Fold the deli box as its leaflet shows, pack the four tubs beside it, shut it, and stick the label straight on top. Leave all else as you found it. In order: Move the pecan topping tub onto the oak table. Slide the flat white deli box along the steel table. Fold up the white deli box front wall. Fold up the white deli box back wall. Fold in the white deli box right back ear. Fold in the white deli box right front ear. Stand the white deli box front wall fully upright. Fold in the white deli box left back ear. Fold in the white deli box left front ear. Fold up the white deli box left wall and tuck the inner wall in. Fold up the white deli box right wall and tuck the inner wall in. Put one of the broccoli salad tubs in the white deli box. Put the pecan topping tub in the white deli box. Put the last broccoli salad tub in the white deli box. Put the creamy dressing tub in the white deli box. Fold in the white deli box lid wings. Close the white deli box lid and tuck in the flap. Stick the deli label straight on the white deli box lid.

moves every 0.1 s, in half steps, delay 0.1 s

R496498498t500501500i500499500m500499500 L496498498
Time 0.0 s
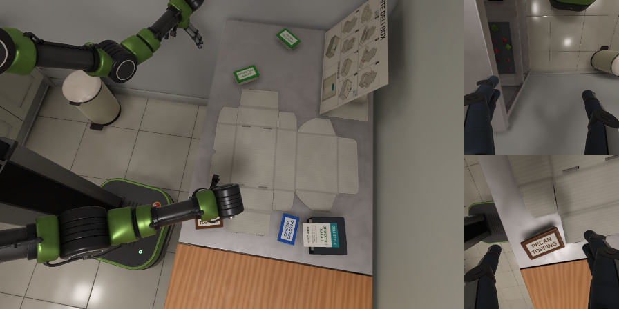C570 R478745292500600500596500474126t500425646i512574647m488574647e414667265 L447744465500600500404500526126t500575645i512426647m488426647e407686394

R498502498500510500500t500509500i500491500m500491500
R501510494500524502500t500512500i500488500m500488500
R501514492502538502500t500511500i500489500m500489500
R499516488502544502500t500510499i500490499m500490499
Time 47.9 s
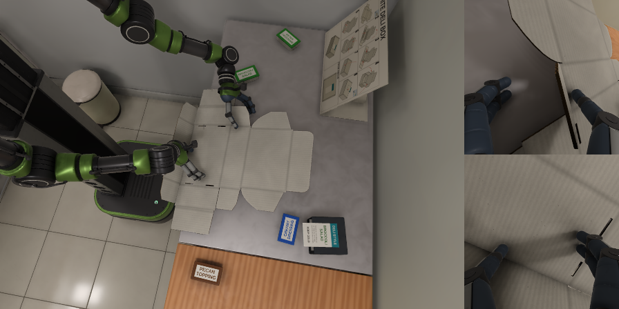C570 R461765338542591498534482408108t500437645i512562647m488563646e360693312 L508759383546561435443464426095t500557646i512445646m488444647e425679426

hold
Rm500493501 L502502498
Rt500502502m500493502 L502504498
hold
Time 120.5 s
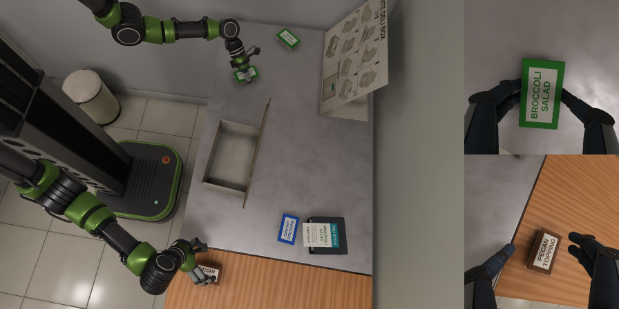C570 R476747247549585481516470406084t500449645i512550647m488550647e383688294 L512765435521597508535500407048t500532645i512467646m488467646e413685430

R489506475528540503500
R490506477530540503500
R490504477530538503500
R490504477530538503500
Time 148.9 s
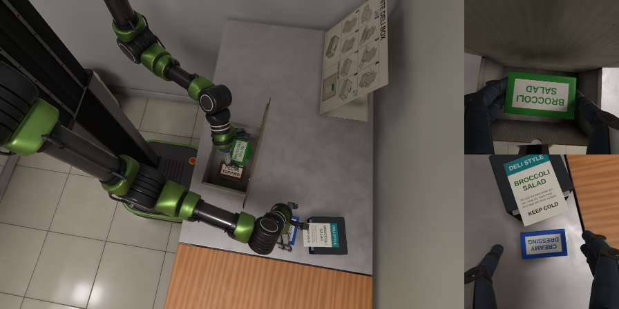C570 R545750276539591489472500404124t500429645i512570646m488570647e439683296 L503738338539591489474500403087t500551646i512447646m488447647e420693418

L502534500
L506568499
L512588497
L514584498
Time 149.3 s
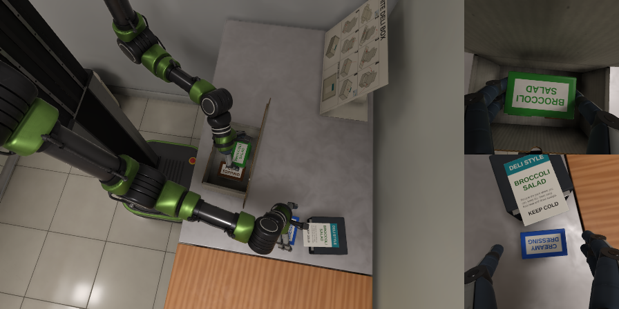C570 R545750276539591489472500404124t500429645i512570646m488570647e439683296 L504747338539591490474500403087t500551646i512447646m488447647e421693417

L510566499
L504546500t500492500i500510501m500504500
L500524502t500497500i500503500m500501500
Lt500501500i500499500m500499500
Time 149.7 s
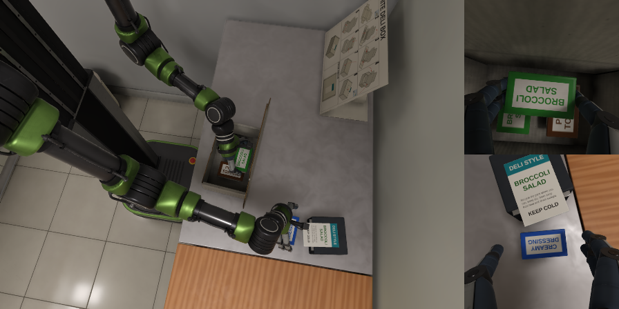C570 R545750276539591489472500404124t500429645i512570646m488570647e439683296 L506756337539591490474500403088t500552646i512447647m488446647e423692416

Lt500502500i500498500m500498500
Lt500503500i500497500m500497500
Lt500504500i500496500m500496500
Lt500510500i500492500m500491500
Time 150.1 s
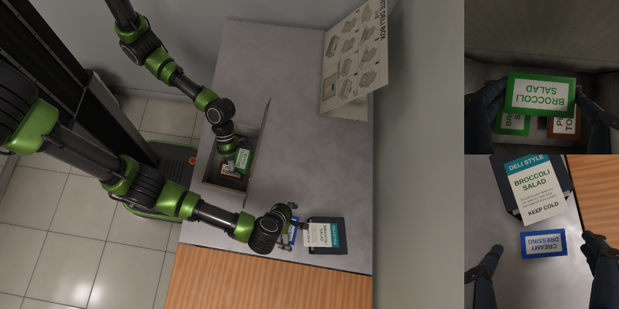C570 R545750276539591489472500404124t500429645i512570646m488570647e439683296 L506756338539591489474500403093t500555646i512444646m488444647e423692416

L498500502500502500500i500494500
Lt500506500m500496500
Lt500501500
Lm500501500
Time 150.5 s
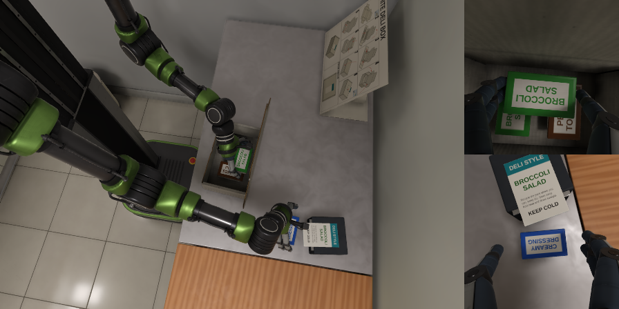C570 R545750276539591489472500404124t500429645i512570646m488570647e439683296 L506756338539591489473500404108t500563646i512438647m488438647e423692416

Lm500501500
hold
Lm500501500
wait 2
R500526500 L490454503
R502554498t500504500i500495500m500496500 L483410506500500498500t500496500i500504500m500504500
R500570498500498500500t500505500m500495500 L481382512503502494500t500488500i500512500m500512500
R500568500 L484384520505504489500i500512500
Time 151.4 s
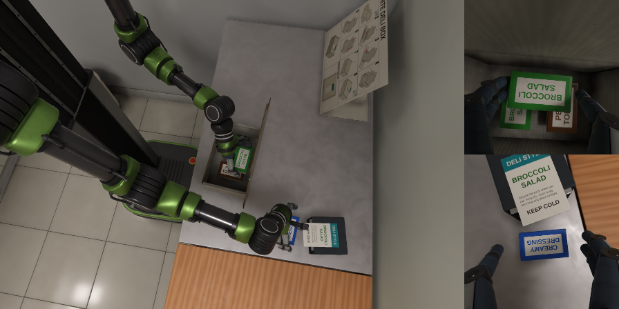C570 R546754276539592489472500404123t500430646i512569646m488569647e440682296 L505751338539591489473500404107t500562646i512438647m488438647e422693417

R498554500t500503501i500497501 L492404533508510479500t500489500i500511500m500511500
R498540500t500503500i500497500m500498500 L503424545511514469500t500497500i500503500m500503500
R498524502t500511500i500488500m500490500 L508438551514518463500t500498500i500503500m500502500
R498510502m500489500 L512442554516522462500t500497500i500503500m500502500
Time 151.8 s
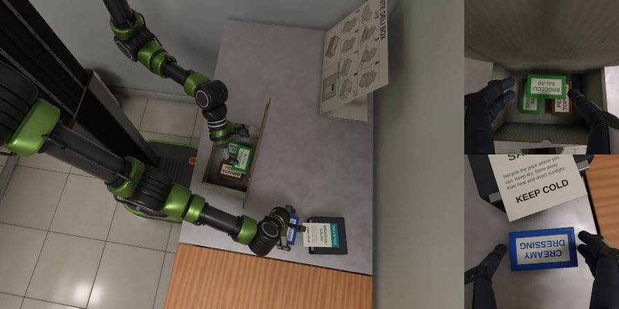C570 R546764275539592489473500404111t500436646i512563647m488564647e445679293 L504732343550586491468509406082t500550646i512451647m488451647e416693422

Rt500511500i500489500m500489500 L514444554519522460500t500492500i500507500m500506500
Rt500505500i500495500m500488500 L514446552518524462500t500498500i500502500m500502500
Rt500501500i500498500m500498500 L515446548518524462500
Rt500505500i500494500m500497501 L515448546520526464500t500503500i500498500
